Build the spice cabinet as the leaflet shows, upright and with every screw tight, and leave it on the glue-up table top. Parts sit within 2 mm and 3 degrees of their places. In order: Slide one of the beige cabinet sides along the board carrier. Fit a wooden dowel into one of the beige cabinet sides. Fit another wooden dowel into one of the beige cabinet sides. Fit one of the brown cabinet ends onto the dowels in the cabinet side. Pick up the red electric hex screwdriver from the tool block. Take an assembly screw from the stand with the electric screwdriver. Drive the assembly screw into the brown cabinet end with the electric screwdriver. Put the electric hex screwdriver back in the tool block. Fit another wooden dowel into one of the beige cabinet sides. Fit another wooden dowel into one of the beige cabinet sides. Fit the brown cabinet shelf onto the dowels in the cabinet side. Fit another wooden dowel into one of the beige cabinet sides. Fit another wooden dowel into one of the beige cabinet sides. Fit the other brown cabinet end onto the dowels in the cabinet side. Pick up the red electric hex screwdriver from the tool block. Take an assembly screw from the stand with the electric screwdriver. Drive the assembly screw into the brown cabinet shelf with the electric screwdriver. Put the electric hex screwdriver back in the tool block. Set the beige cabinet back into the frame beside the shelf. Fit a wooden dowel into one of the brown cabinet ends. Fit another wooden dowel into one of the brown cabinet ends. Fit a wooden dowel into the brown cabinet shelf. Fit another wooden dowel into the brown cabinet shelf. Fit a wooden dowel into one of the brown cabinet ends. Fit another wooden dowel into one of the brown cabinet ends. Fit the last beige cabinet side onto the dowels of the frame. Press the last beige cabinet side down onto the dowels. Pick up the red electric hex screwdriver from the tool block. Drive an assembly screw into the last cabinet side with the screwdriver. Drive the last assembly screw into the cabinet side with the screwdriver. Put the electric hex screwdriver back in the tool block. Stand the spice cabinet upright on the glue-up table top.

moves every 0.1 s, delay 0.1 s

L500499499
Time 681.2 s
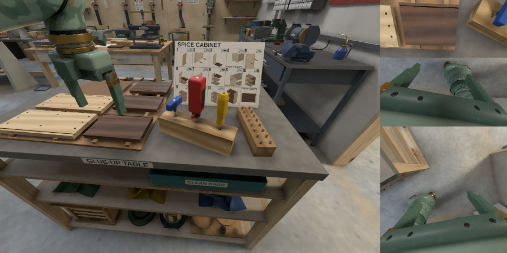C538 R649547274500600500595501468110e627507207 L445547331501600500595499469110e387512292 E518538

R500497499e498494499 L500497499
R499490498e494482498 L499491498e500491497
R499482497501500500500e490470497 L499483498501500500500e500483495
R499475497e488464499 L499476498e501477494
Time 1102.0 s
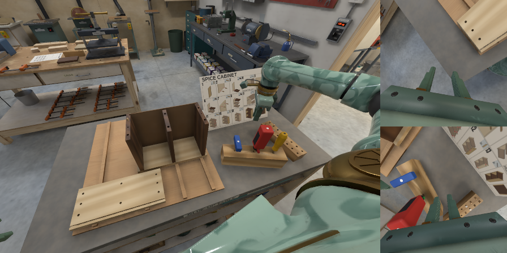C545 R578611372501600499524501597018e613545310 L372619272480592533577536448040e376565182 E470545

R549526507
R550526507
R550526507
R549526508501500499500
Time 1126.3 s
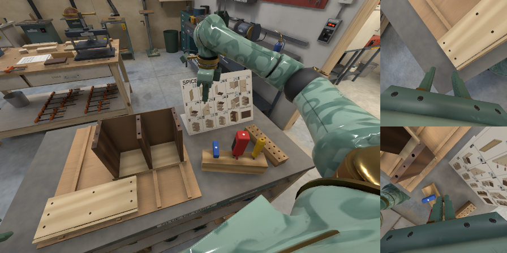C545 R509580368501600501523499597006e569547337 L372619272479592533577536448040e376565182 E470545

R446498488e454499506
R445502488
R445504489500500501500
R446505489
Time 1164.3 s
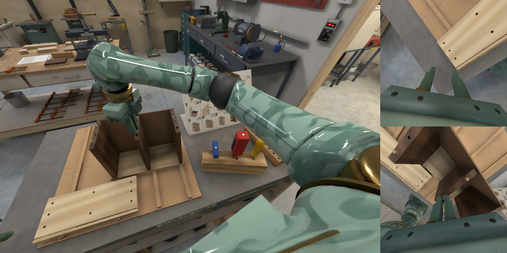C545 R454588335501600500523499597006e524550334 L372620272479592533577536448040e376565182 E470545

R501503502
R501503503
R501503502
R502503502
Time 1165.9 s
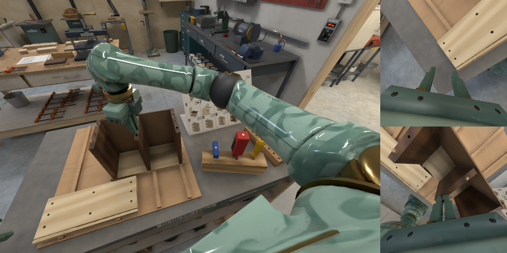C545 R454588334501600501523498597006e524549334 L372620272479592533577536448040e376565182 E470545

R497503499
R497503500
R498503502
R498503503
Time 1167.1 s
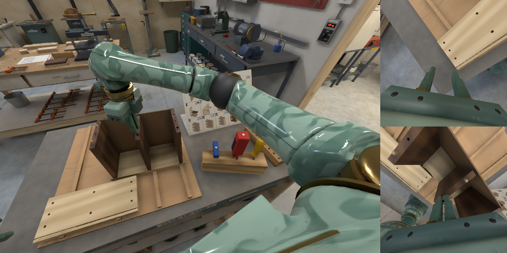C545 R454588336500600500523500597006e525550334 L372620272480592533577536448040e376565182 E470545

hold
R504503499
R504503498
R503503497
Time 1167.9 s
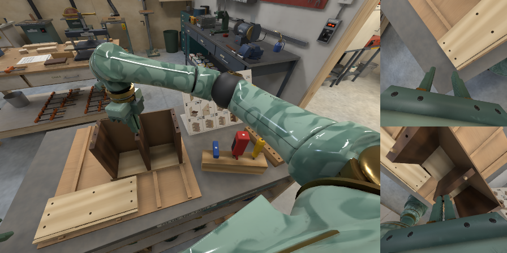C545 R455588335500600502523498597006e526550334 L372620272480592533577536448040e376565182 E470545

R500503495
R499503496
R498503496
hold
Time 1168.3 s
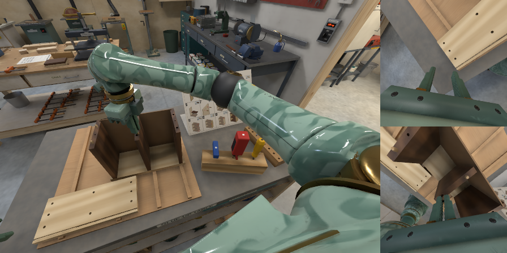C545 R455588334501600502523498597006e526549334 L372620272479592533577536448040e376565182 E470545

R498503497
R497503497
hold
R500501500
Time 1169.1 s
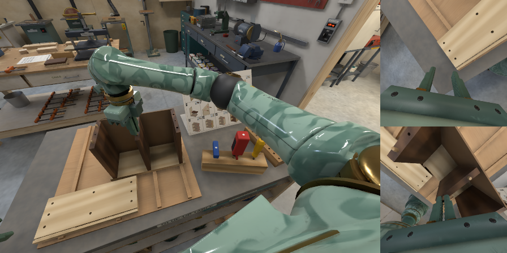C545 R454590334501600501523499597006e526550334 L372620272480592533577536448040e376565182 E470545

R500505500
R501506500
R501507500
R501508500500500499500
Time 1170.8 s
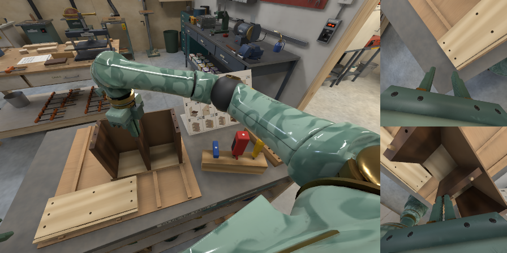C545 R454592334500600501523499597006e526552334 L372620272480592533577536448040e376565182 E470545

R500505500
R501505500
R501506500
hold
R501506500
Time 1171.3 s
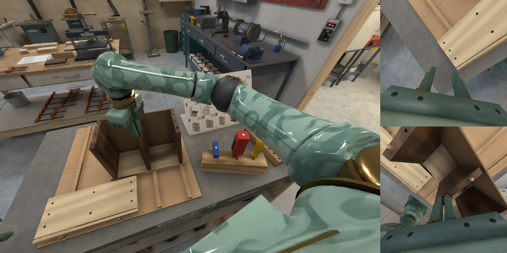C545 R454592334500600501523499597006e526553334 L372620272479592533577536448040e376565182 E470545

R501506500
R501506500
hold
R500500500500500500500
hold
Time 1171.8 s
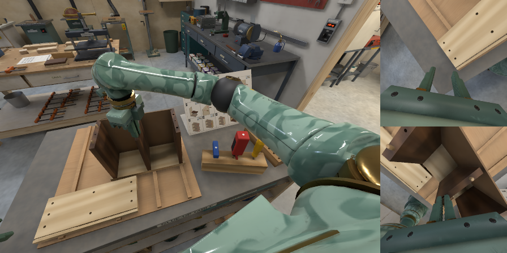C545 R454593334500600501523499597006e526552334 L372620272480592533577536448040e376565182 E470545

hold
hold
hold
R500500501500500500512
hold
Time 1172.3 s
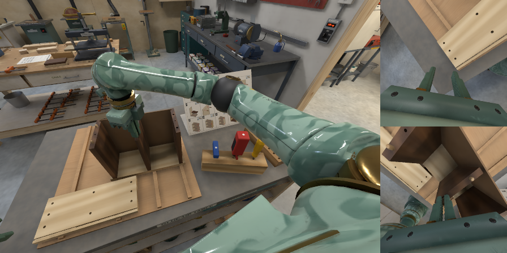C545 R454593334500600501523499597018e526552334 L372620272480592533577536448040e376565182 E470545

R500499500
R500493499
R500484499
R501485499
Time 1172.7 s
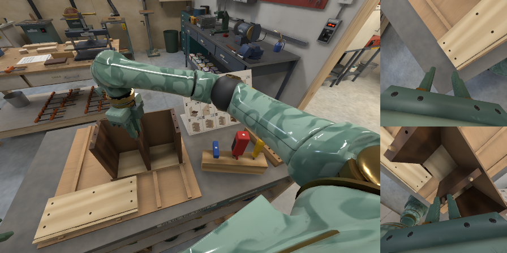C545 R454589334500600501523499597018e526550334 L372620272480592533577536448040e376565182 E470545

hold
R500499500
R500500501500500500482
hold
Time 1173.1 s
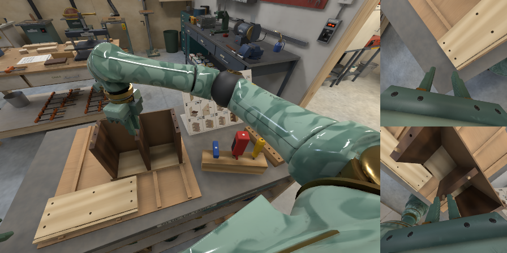C545 R454588334500600501523499597005e526549334 L372620272480592533577536448040e376565182 E470545

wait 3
R500501500
R500504500
R501508500
R501513500
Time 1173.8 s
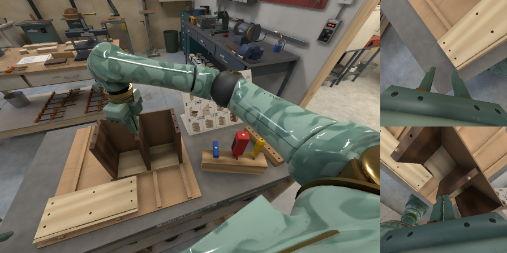C545 R454588334500600501523499597005e526549335 L372620272479592533577536448040e376565182 E470545

R501517500
R501520500
R501521500
R501522500
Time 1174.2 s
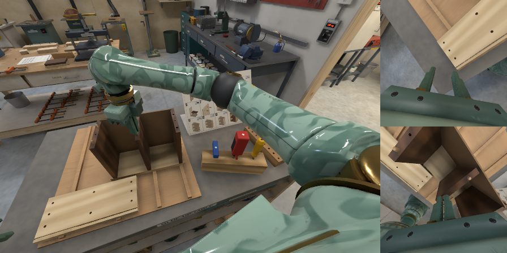C545 R454590334500600501523499597005e526550335 L372620272479592533577536448040e376565183 E470545

hold
hold
R501512501
R502504501
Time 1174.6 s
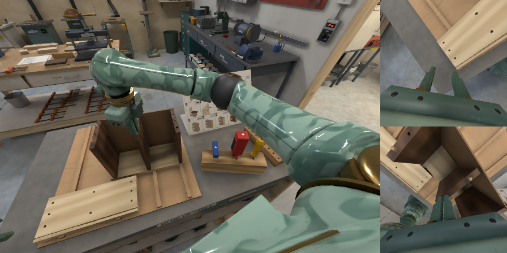C545 R454590335499600502523499597005e526551335 L372620272479592533577536448040e376565183 E470545

R507490504
R515476507e512485506
R528464511e524479509
R539461512501500501513
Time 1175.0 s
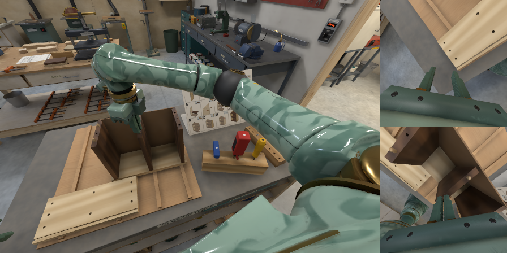C545 R459586336501600500523500597005e532545336 L372620272480592533577536448040e377565181 E470545

R548471516
R550487519
R550502521
R549513519e547515500
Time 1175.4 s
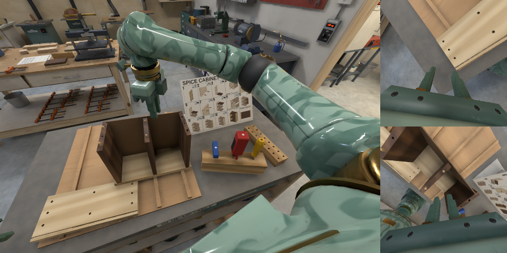C545 R478576343499600502523498597018e551541340 L372620272480592533577536448040e376565182 E470545

R549520517e545521497
R549524516e543520494
R547526517e541518491
R547525517e540518488
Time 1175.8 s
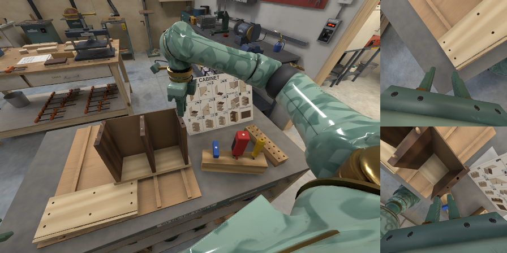C545 R498584351499600501523499597018e570549337 L372619272480592533577536448040e376565182 E470545

R548525517499500499500e540517485
R547525516e536514484
R547525517e534511483
R546525517e532509482
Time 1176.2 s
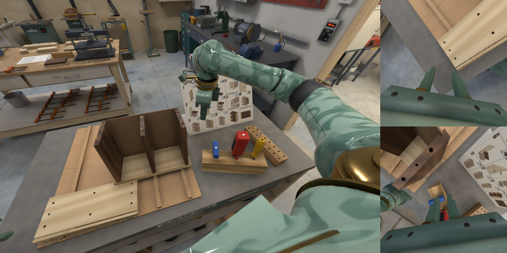C545 R518595358500600500522500597018e586556330 L372620272480592533577536448040e376565182 E470545

R547524517e530506482
R547524517
R547525517
R546524517501500499500
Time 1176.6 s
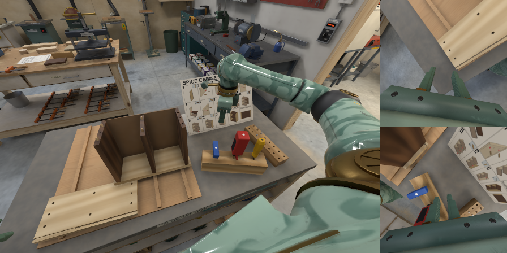C545 R535605365500600500523500597018e596557324 L372620272480592533577536448040e376565182 E470545

R546523517
R546524517500500499500
R547524517
R546524517
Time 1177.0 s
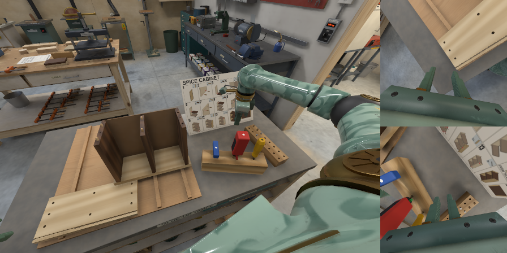C545 R558617373501600500523500597018e605557317 L372620272480592533577536448040e376565182 E470545

R547524518
R546524518
R546524517
R545524516
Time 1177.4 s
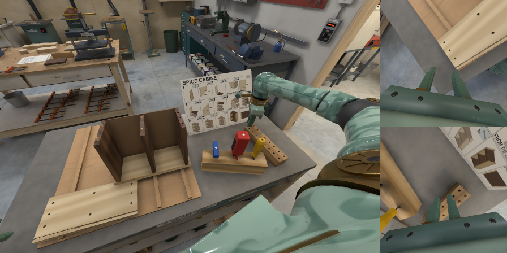C545 R578627381501600499523500597018e606559315 L372620272480592533577536448040e376565182 E470545

R537520514
R526514510
R513507506
hold
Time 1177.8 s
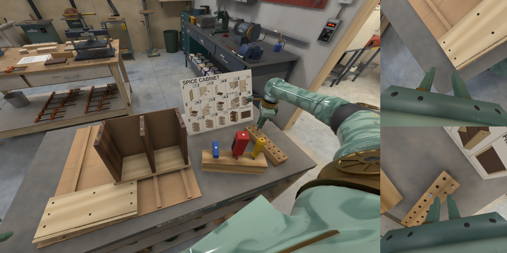C545 R592635386501600499523501597018e603562316 L372620272480592533577536448040e376565182 E470545

hold
hold
hold
hold
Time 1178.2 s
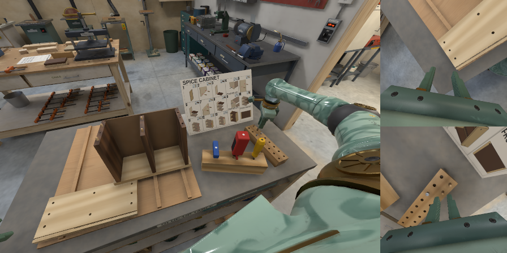C545 R592635386501600500523500597018e603562317 L372620272480592533577536448040e376565182 E470545

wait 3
R499507500
R497514500500500501500
R497517500
R499515500
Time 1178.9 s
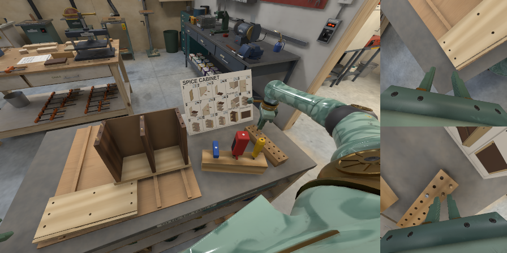C545 R591638386501600500523500597018e602564317 L372620272480592533577536448040e376565182 E470545

R500509500
hold
hold
R501499500501500500482
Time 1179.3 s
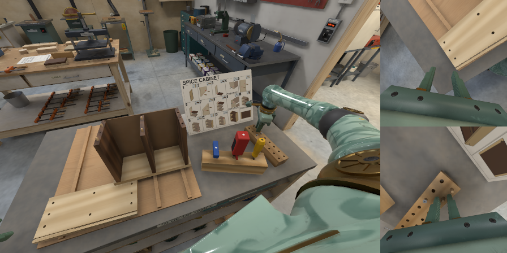C545 R591642386500600500523500597018e600566317 L372620272480592533577536448040e376565182 E470545

hold
hold
hold
hold
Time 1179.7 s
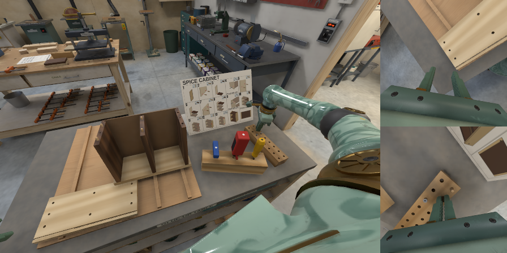C545 R591642386500600500523500597006e600566317 L372620272479592533577536448040e376565182 E470545

hold
hold
hold
R500493499
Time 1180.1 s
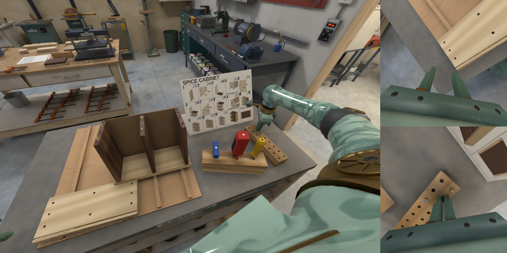C545 R591642386500600500523500597006e600566317 L372620272480592533577536448040e376565182 E470545

R499484499
R496474499
R491467498
R478465495
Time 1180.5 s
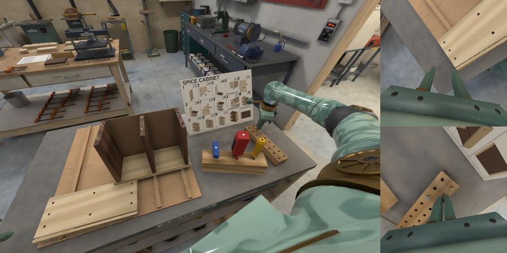C545 R590634386501600501523499597006e604561316 L372620272479592533577536448040e376565182 E470545

R465467492
R458468490
R457470490
R457470490
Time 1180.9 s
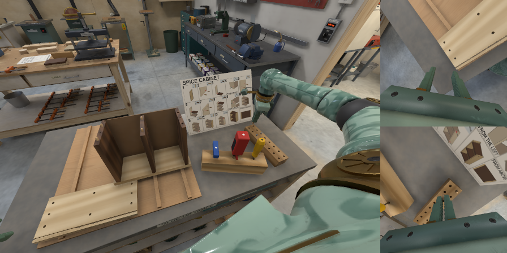C545 R578622384501600501523499597006e605557316 L372620272479592533577536448040e376565182 E470545

R457470490499501501500
R457470490
R456471490499500500500
R455473490
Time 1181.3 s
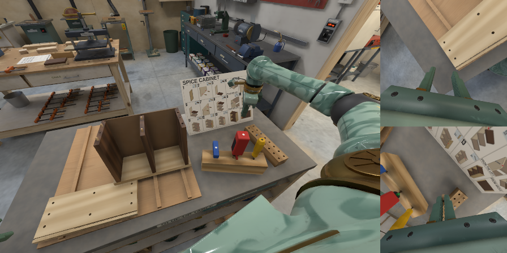C545 R557607379500600501524499597006e600556321 L372620272479592533577536448040e376565182 E470545

R454476490
R453477490
R453479490
R452481490
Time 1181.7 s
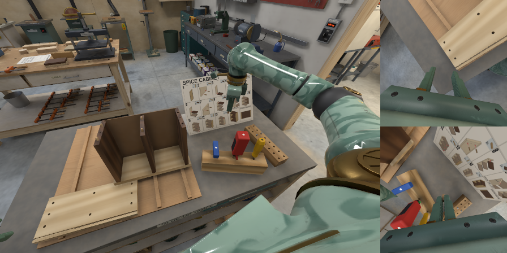C545 R538597375501600501523499597006e590555328 L372620272479592533577536448040e376565182 E470545

R451484490
R450486489499500501500
R450487489
R450489489
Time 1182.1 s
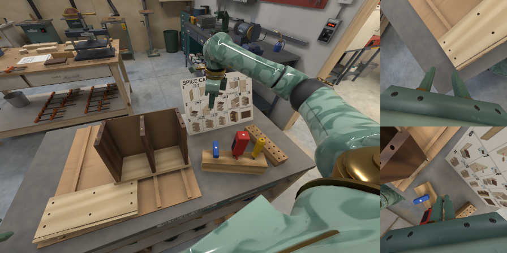C545 R517590371501600500523500597006e576552335 L372620272479592533577536448040e376565182 E470545

R449490489
R448491488
R451492489e458496505
R460493491e465498502
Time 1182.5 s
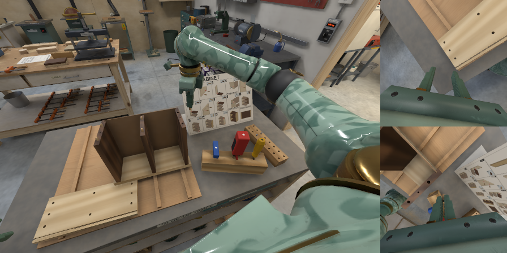C545 R495586366501600500523500597006e558549339 L372620272479592533577536448040e376565182 E470545

R472495494
R485497497
hold
hold
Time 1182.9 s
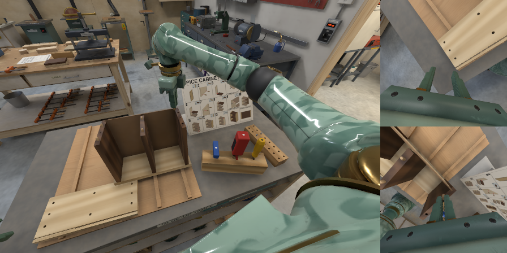C545 R484584364500600500523500597006e550548339 L372620272480592533577536448040e376565182 E470545

R501500499
hold
hold
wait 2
R501495500 L510496505503498499500
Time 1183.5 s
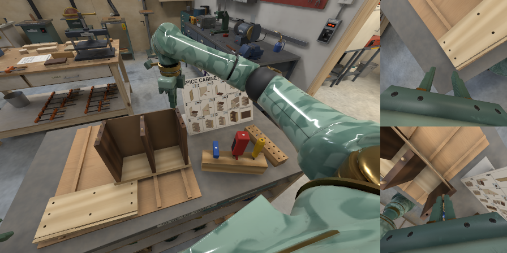C545 R484584364500600500523500597006e551549339 L372620272480592533577536448040e376565182 E470545

R500491500 L520493512507496498500
R500486500 L532490519512493498500
R500482500 L541487524515491497510
R501480499 L545486526516490496500
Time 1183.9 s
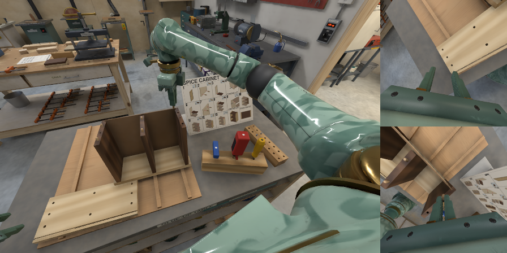C545 R484580364500600500523500597006e550545339 L382617278479588543582540458040e378570185 E470545

R501480499 L546486527516491496500
R500484500 L545487527515491496500
R500489500 L545489526515491496500
R500494500 L545490527515492495500
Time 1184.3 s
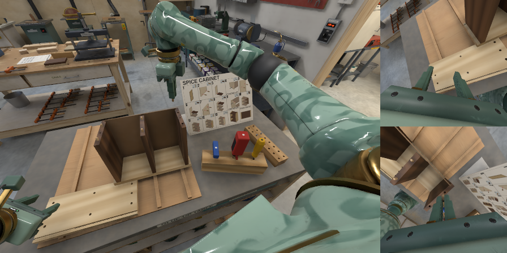C545 R484573364500600500523500597006e550540340 L399612288477579557588542477050e382581192 E470545

L546491526515493495500
L546492526514493495500
L546493526514493494500
L545494526514494494500
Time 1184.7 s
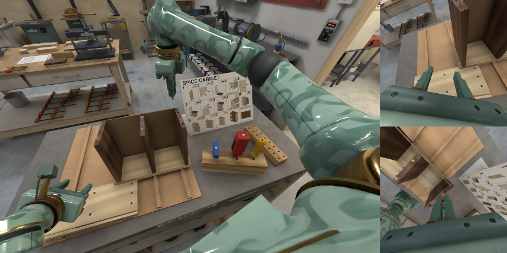C545 R484572364500600500523500597006e550539340 L421608301474566571592538498050e400601208 E470545

R500499499 L546496526514495494500
L546496526513496495500
L545496525513496495500e535513523
L546497525513495494500e534510523
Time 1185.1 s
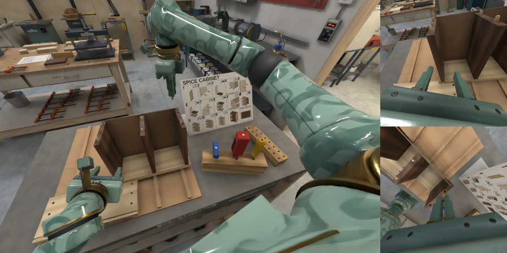C545 R484572364500600500523500597006e550539340 L441607312474553581595529512050e417609218 E470545

L546498525514495493500e533507521
L542503524517496492500e526504514
L536509521519496491500e519503507
L521514513518497491500e509503499
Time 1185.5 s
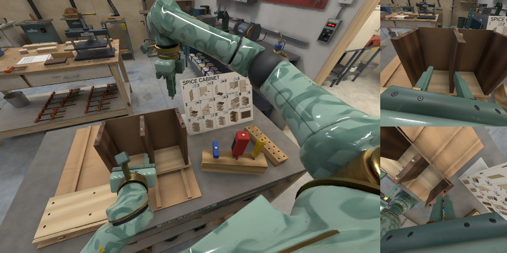C545 R484572364500600500523500597006e550539339 L459607323472536589596515524050e429612224 E470545

L508515505514498492500e499502493
L501511500508499495500
L499504499503500499500
hold
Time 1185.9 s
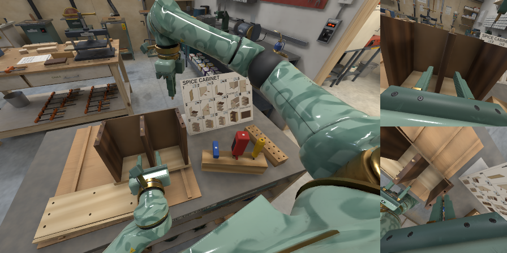C545 R484572364500600500523500597006e550539340 L464612325472523593596501529050e430612223 E470545

hold
hold
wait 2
L499500500
hold
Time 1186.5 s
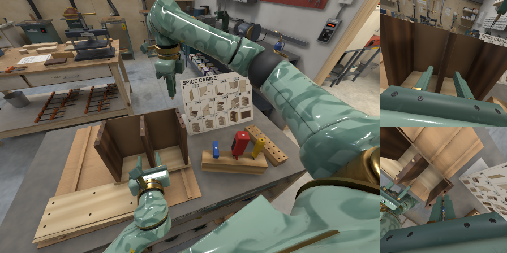C545 R484572364500600500523500597006e550539340 L463612325472523593596502528050e429612223 E470545

hold
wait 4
L500503503
L499506507499501500500
L497507513
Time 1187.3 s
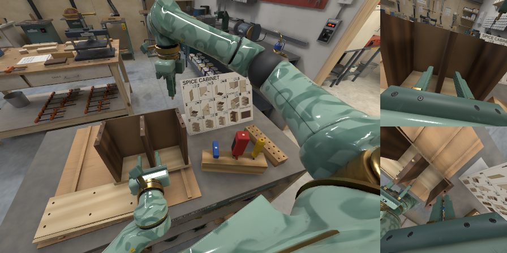C545 R484572364500600500523500597006e550539340 L463613326472523593596502528050e429612223 E470545

L495508518
L495508522500501500500
L495506522
L494505523e497493518
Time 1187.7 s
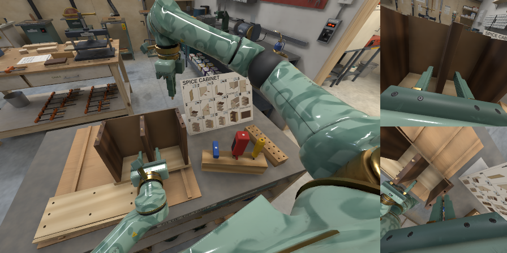C545 R484572364500600500523500597006e550539339 L461617335473524593596502527050e429610229 E470545

L494505522e498492518
L495504518
L497503512
L498501506
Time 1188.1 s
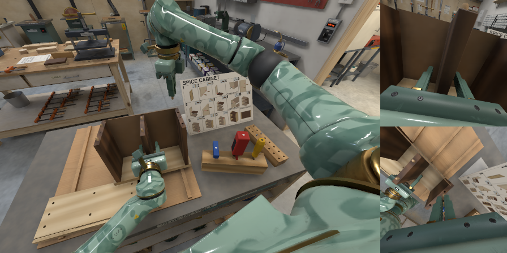C545 R484572364500600500523500597006e550539339 L458619343473524593596502527050e429607235 E470545

hold
hold
hold
L500500499500500500460
L500500499500500500460
